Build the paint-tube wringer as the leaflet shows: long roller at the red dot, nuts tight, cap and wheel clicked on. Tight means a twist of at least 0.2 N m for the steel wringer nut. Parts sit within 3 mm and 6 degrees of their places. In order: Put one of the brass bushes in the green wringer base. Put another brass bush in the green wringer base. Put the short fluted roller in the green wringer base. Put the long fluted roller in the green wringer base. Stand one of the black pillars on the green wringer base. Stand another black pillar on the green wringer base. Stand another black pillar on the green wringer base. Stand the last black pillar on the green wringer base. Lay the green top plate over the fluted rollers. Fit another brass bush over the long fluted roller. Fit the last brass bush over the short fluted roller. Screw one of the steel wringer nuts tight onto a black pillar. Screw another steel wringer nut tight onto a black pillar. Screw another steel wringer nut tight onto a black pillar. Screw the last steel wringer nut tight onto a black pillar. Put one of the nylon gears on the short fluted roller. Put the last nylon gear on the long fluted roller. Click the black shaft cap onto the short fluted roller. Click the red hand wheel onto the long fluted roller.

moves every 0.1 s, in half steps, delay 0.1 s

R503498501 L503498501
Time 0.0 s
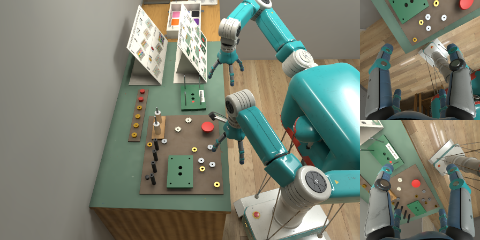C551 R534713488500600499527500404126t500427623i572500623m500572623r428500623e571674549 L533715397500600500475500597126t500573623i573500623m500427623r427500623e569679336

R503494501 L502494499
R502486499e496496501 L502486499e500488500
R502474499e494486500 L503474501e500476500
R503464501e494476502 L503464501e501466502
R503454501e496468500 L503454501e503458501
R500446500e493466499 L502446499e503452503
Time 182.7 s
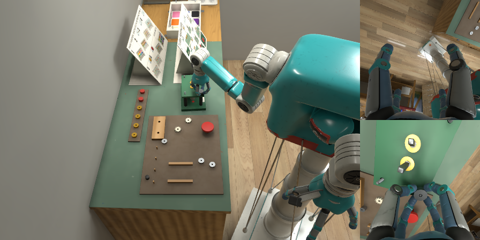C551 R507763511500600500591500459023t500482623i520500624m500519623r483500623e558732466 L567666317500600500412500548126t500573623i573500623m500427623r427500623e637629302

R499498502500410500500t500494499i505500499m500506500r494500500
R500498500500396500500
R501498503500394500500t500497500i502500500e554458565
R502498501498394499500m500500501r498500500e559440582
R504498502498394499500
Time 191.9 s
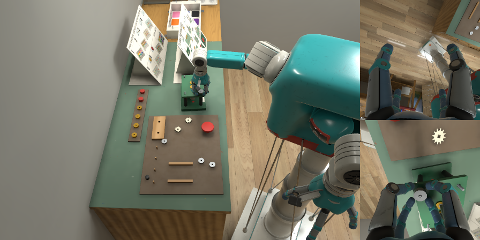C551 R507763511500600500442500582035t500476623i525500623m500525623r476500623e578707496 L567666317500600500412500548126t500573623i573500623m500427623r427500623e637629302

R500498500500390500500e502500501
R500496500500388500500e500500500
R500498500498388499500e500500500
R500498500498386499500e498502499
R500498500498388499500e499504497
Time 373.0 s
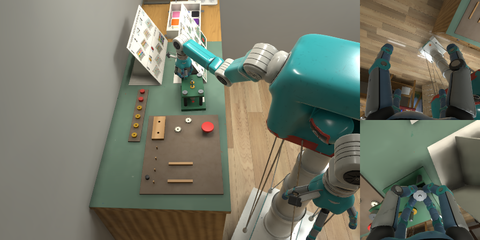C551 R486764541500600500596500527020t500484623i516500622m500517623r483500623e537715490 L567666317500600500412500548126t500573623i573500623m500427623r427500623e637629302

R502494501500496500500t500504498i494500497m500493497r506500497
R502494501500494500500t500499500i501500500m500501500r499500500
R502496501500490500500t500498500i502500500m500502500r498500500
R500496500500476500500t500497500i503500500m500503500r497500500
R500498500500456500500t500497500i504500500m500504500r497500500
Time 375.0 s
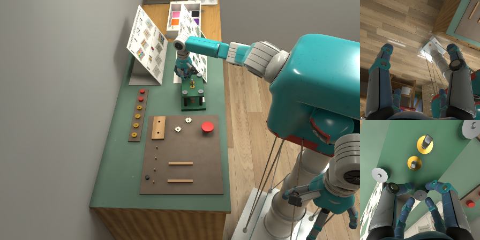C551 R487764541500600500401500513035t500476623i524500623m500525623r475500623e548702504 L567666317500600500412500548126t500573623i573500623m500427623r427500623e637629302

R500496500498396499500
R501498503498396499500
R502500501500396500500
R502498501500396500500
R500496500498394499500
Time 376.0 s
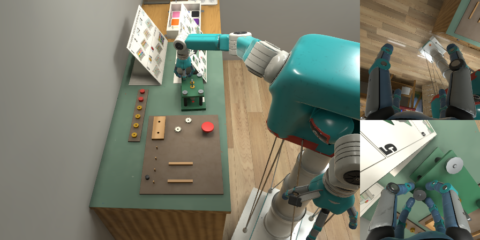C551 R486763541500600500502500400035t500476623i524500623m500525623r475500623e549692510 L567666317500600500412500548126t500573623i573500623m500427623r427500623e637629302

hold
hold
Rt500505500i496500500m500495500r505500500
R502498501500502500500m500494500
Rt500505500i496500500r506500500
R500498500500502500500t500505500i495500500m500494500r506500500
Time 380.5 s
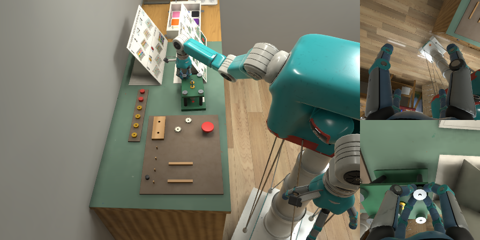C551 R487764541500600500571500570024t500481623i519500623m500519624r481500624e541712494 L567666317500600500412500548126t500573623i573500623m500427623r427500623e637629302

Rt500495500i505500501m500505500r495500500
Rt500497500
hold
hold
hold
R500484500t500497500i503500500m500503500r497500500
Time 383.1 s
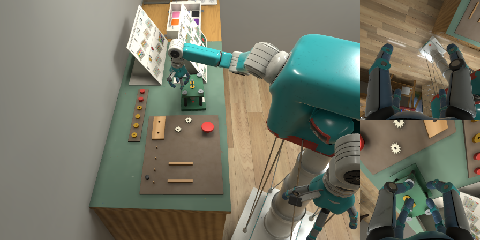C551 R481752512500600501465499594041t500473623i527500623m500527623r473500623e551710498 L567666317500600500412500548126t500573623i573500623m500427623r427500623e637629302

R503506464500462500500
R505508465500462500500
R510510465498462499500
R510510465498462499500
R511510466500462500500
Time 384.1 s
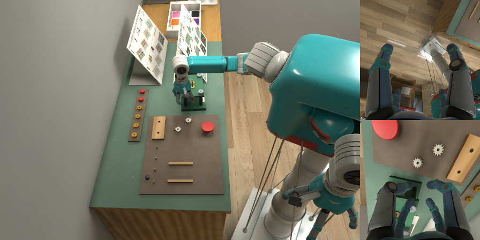C551 R486759493500600500412500547041t500473623i527500623m500527623r473500623e558710498 L567666317500600500412500548126t500573623i573500623m500427623r427500623e637629302

R516528470500462500500
R516532470500462500500e514510489
R514536474500464500500e512516484
R512544479498466499500
R509546486498472499500
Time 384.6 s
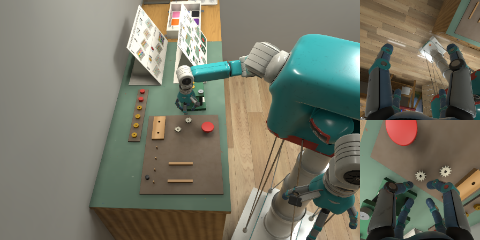C551 R490768486500600500401500514041t500473623i527500623m500527623r473500623e561712496 L567666317500600500412500548126t500573623i573500623m500427623r427500623e637629302

R505540494500482500500
R503528497
R502514501
hold
hold
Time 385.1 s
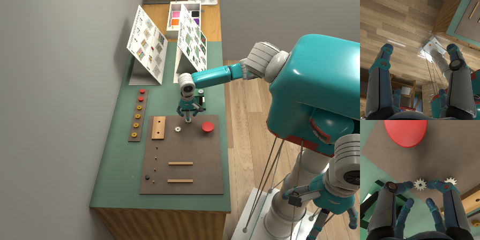C551 R491777484500600500400500503041t500473623i527500623m500527623r473500623e562713495 L567666317500600500412500548126t500573623i573500623m500427623r427500623e637629302

R500498500
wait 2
R499516502
R498534504
R499540502
R500536500
R502526501
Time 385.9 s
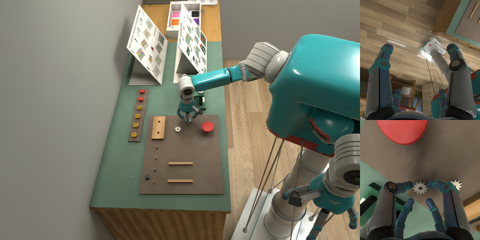C551 R490783484500600500400500503041t500473623i527500623m500527623r473500623e561715493 L567666317500600500412500548126t500573623i573500623m500427623r427500623e637629302

R499514502
R499504502
R500500500
hold
hold
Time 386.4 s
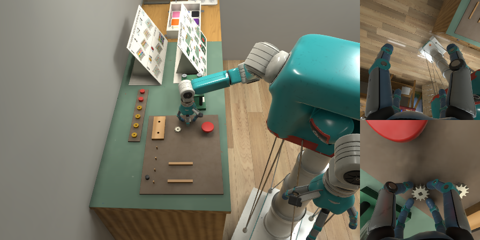C551 R490787485500600500400500503041t500473623i527500623m500527623r473500623e561716492 L567666317500600500412500548126t500573623i573500623m500427623r427500623e637629302

Rt500504500i496500500m500496500r504500500
Rt500505500i495500500m500495500r505500500
Rt500505500i495500500m500495500r505500500
Rt500505500i495500500m500495500r505500500
Rt500505500i495500500m500495500r505500500
Rt500499500i497500500m500499500r505500500
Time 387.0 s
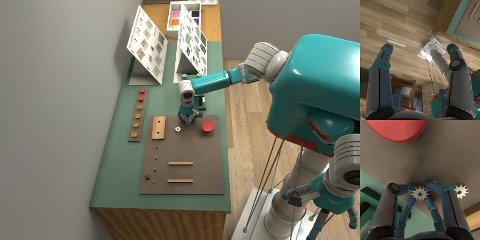C551 R490787484500600500400500503032t500478623i523500623m500523623r477500623e561716492 L567666317500600500412500548126t500573623i573500623m500427623r427500623e637629302

Rt500503499i494500498m500494498r505500498
Rt500509496i487500494m500487494r513500494
Rt500515493i480500490m500480490r519500490
Ri480500490m500480490r519500490
Rm500482491
R500492500t500513494m500481491r519500491
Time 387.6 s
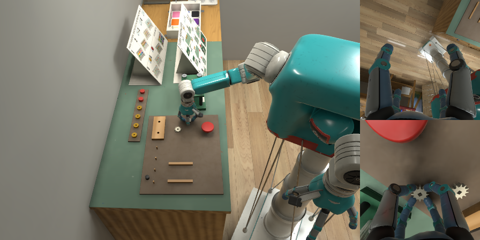C551 R490787484500600500400500503026t500481623i520500623m500520623r480500623e561716492 L567666317500600500412500548126t500573623i573500623m500427623r427500623e637629302

R500482500
R501466503500498500500
R502450505
R502430514500494500500
R503416526500490500500
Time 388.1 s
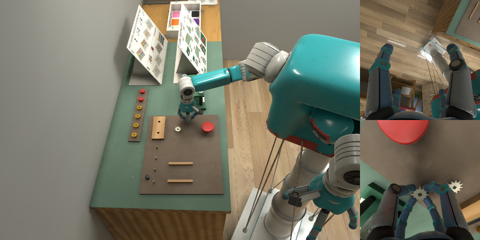C551 R490782485500600500400500502025t500481622i519500623m500519623r481500622e561714494 L567666317500600500412500548126t500573623i573500623m500427623r427500623e637629302

R507414538500486500500
R507420547498482499500
R507424561498480499500e510452535
R507430570500478500500e511464523
R511440576501476498500e513474515
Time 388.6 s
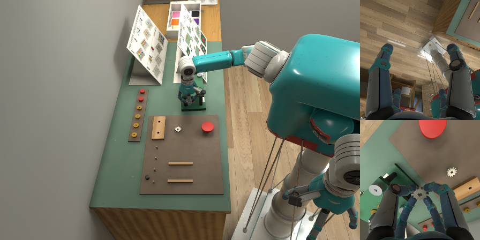C551 R492759496500600500401499488025t500481622i519500623m500519623r481500622e564702504 L567666317500600500412500548126t500573623i573500623m500427623r427500623e637629302

R512448583501474498500e510470516
R512460587500474500500e508480512
R512470589500474500500e505484509
R512486587500472500500e498494504
R511500580500472500500e495496502
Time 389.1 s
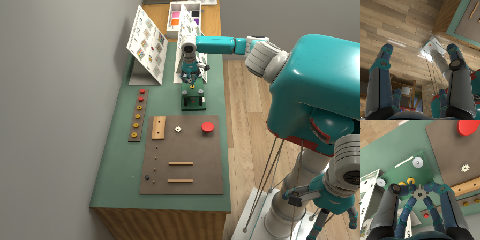C551 R495747518500600500406500465025t500481622i519500623m500519623r481500622e567696507 L567666317500600500412500548126t500573623i573500623m500427623r427500623e637629302

R507524552501480498500e494504499
R504536524501488498500e494510495
R501536507
R500526500
R500514500
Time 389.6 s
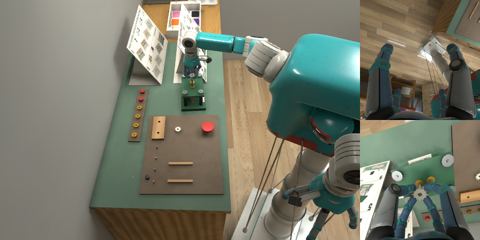C551 R497753530500600500413500451025t500481622i519500623m500519623r481500622e565697507 L567666317500600500412500548126t500573623i573500623m500427623r427500623e637629302

hold
hold
R500498500
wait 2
R499502502
R499506502
R499508502
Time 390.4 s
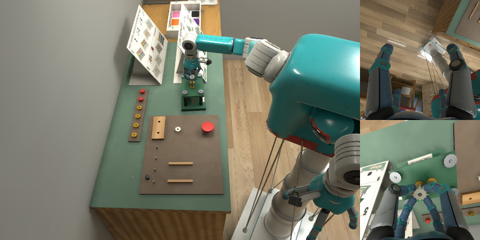C551 R497755530500600500413500451025t500481622i519500623m500519623r481500622e565698506 L567666317500600500412500548126t500573623i573500623m500427623r427500623e637629302

R500508500
R500508500
R500506500
R500502500
hold
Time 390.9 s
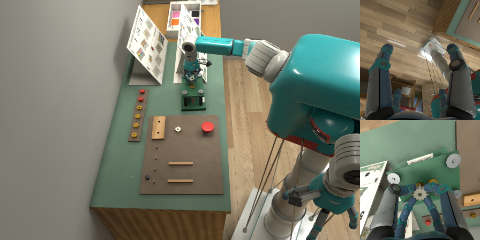C551 R496758530500600500413500451025t500481622i519500623m500519623r481500622e564699506 L567666317500600500412500548126t500573623i573500623m500427623r427500623e637629302

hold
R500508500
R500516500
R502518501
R502512501
R500508500
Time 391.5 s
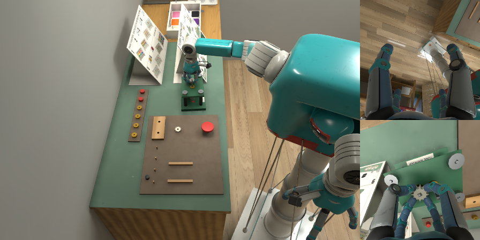C551 R496761530500600500413500451025t500481622i519500623m500519623r481500622e564700505 L567666317500600500412500548126t500573623i573500623m500427623r427500623e637629302

R500504500
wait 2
Rr518500491
Rt500508496i487500494m500488494r512500494
Rt500498499i499500498m500499498r500500498
Rt500492500i508500500m500508500r492500500
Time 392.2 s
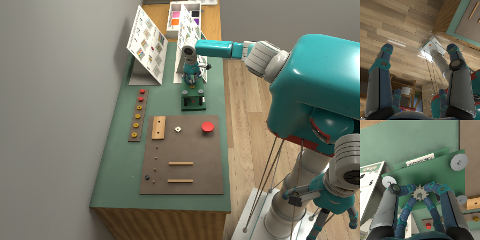C551 R496762530500600500413500451026t500480623i520500623m500520623r480500623e564700505 L567666317500600500412500548126t500573623i573500623m500427623r427500623e637629302

Rt500492501i509500501m500509501r491500501
Rt500492501i509500501m500509501r491500501
Rt500497501i504500501m500504501r496500501
Ri501500500
Rt500501500r501500500
Rm500499500
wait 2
R500486500t500501500i499500500m500499500r501500500
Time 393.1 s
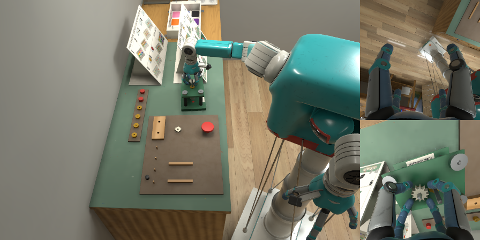C551 R496762530500600500413500451043t500472623i529500623m500528623r472500623e564700505 L567666317500600500412500548126t500573623i573500623m500427623r427500623e637629302

R500468500
R500446500e507488508
R499432497500498500500i499500500e504496502
R493438481500492500500e502498501
R487454461500486500500e499498502
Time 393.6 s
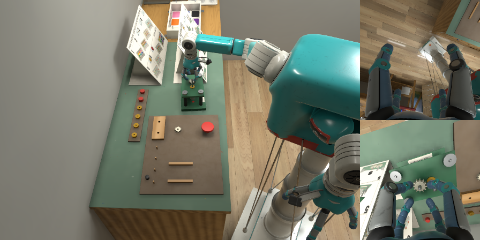C551 R496754530500600500413500451041t500473623i528500623m500528623r472500623e565699506 L567666317500600500412500548126t500573623i573500623m500427623r427500623e637629302

R478480433500480500500e493508497
R472502412500478500500e487518490
R468520402498476499500e480528482
R468528402498476499500e475528482
R468536402500476500500e471522487
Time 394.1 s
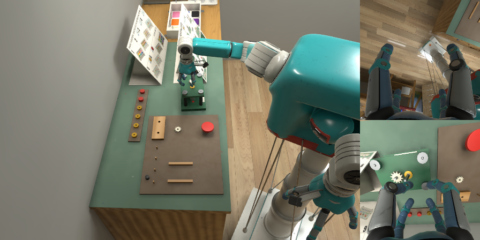C551 R491749511500600500423500436041t500473623i527500623m500527623r472500623e562702504 L567666317500600500412500548126t500573623i573500623m500427623r427500623e637629302

R469540404500478500500
R471544405499478502500
R470548409499478502500
R470552411500478500500
R473556419498480499500
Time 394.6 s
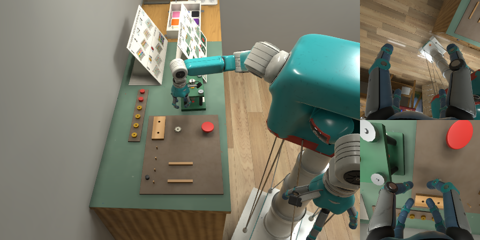C551 R482760486500600500438500421041t500473623i527500623m500527623r473500623e553709499 L567666317500600500412500548126t500573623i573500623m500427623r427500623e637629302

R480556438498482499500
R488552459500486500500
R496538480
R501524494500498500500
R502512501
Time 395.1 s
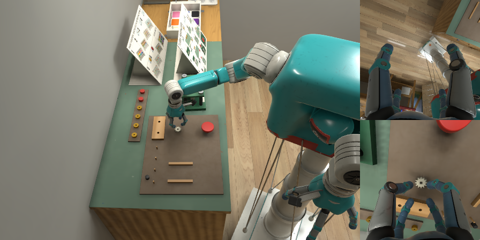C551 R477774471500600500449500414041t500473623i527500623m500527623r473500623e546715492 L567666317500600500412500548126t500573623i573500623m500427623r427500623e637629302

R499502502
hold
hold
hold
R500508500
R500520500
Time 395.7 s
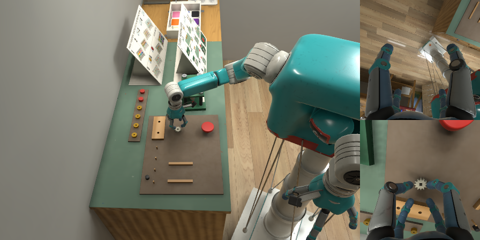C551 R477776471500600500450500414041t500473623i527500623m500527623r473500623e546716492 L567666317500600500412500548126t500573623i573500623m500427623r427500623e637629302

R498532499
R498538499
R500534500e503514484
R502526501
R502514501
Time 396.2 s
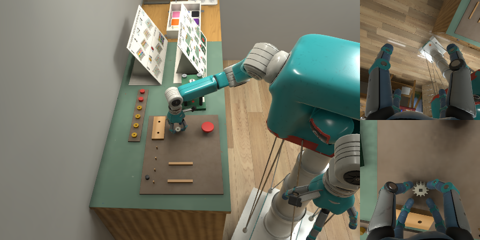C551 R477784471500600500450500414041t500473623i527500623m500527623r473500623e546718489 L567666317500600500412500548126t500573623i573500623m500427623r427500623e637629302

R501506503
R499502502
R500500500
hold
hold
Rt500505500i495500500m500495500r505500500
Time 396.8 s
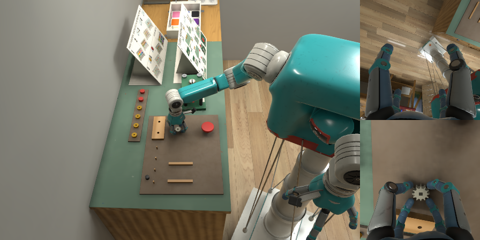C551 R477787471500600500450500414041t500473623i527500623m500527623r473500623e546719488 L567666317500600500412500548126t500573623i573500623m500427623r427500623e637629302

hold
Rt500505500i495500500m500495500r505500500
Rt500505500i495500500m500495500r505500500
Rt500505500i495500500m500495500r505500500
Rt500501500i499500500m500499500r505500500
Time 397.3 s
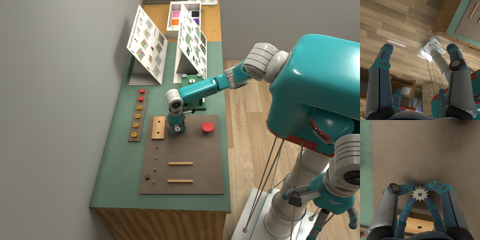C551 R477787470500600500450500414030t500479624i522500624m500522624r478500623e546719488 L567666317500600500412500548126t500573623i573500623m500427623r427500623e637629302

Rt500505498i492500497m500492497r507500497
Rt500510495i485500493m500485493r514500493
Rt500515492i479500489m500479489r520500489
Rm500481490r519500490
R500494500m500482491r518500491
R500488500t500513494m500482491r518500491
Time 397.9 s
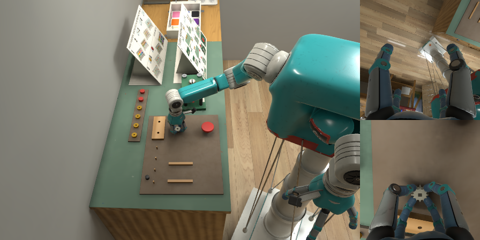C551 R477787471500600500450500414025t500481622i519500622m500519622r481500622e546719488 L567666317500600500412500548126t500573623i573500623m500427623r427500623e637629302

R500478504
R503468508
R508454521499502502500
R516438541
R524432557500504500500
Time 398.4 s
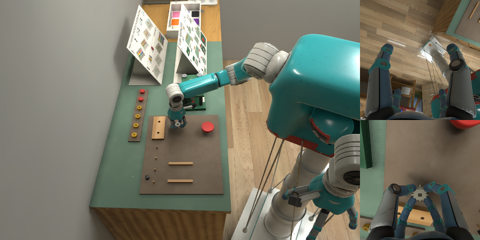C551 R478779474500600500449500414025t500481622i519500622m500519622r481500622e547717491 L567666317500600500412500548126t500573623i573500623m500427623r427500623e637629302

R526432567501506498500
R525434569498506499500
R526436572498504499500e534464531
R529440575500504500500
R528442577500504500500
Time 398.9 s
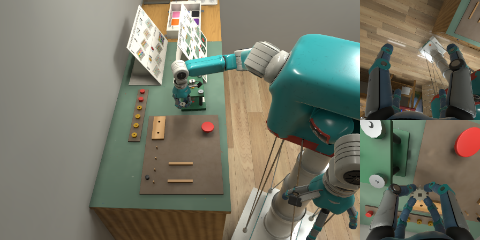C551 R485762492500600500445500416025t500481622i519500622m500519622r481500622e556707501 L567666317500600500412500548126t500573623i573500623m500427623r427500623e637629302

R530444578500506500500
R529448580500506500500
R530454582501506498500e527468517
R530460582501506498500e522490504
R527476570500504500500e519500498
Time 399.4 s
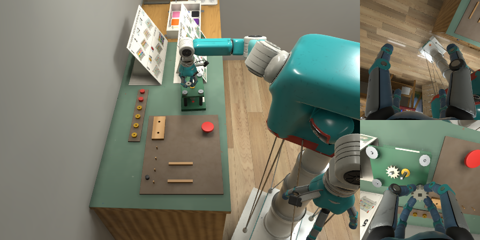C551 R493748513500600500441500419025t500481622i519500622m500519622r481500622e564696507 L567666317500600500412500548126t500573623i573500623m500427623r427500623e637629302

R519496549500504500500
R511510529
R505518513
R501516503
hold
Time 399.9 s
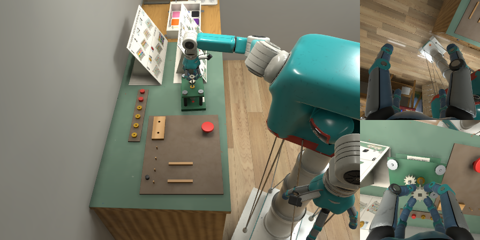C551 R497749523500600500439500420025t500481622i519500622m500519622r481500622e567696507 L567666317500600500412500548126t500573623i573500623m500427623r427500623e637629302

R500500500
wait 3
R501500498
R502504496
R502508496
R501510498
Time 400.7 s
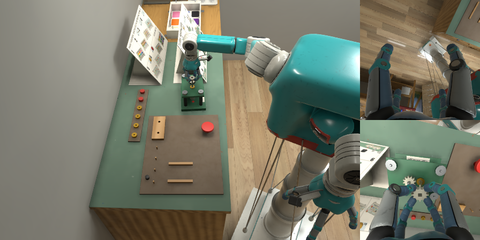C551 R497750522500600500439500420025t500481622i519500622m500519622r481500622e567697507 L567666317500600500412500548126t500573623i573500623m500427623r427500623e637629302

R500510500
R500508500
R500506500
R500504500
hold
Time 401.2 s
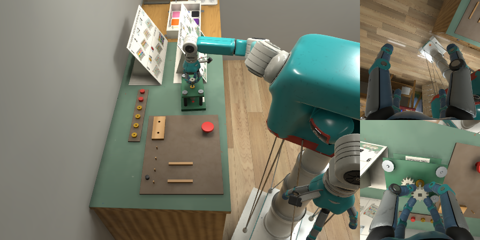C551 R497753522500600500439500421025t500481622i519500622m500519622r481500622e567698506 L567666317500600500412500548126t500573623i573500623m500427623r427500623e637629302

hold
hold
R500504500500502500500
R500514500500506500500
R500524500500508500500
R501528503500510500500
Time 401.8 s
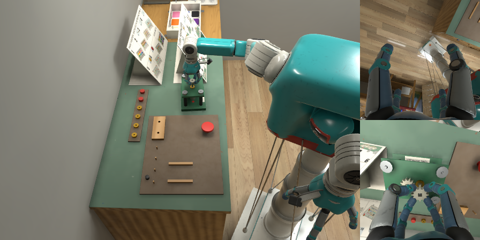C551 R497755522500600500438500422025t500481622i519500622m500519622r481500622e567699505 L567666317500600500412500548126t500573623i573500623m500427623r427500623e637629302

R501522503
R500514500
R500506500
R500502500
hold
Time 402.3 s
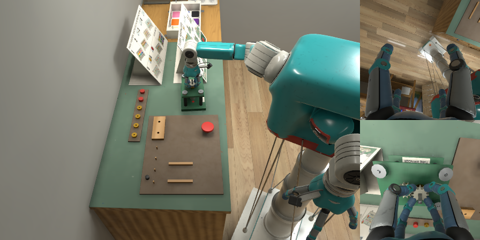C551 R497761522500600500434500425025t500481622i519500622m500519622r481500622e566701504 L567666317500600500412500548126t500573623i573500623m500427623r427500623e637629302

hold
R502498501
hold
Ri482500491
R500498500t500508496i488500494m500488494r512500494
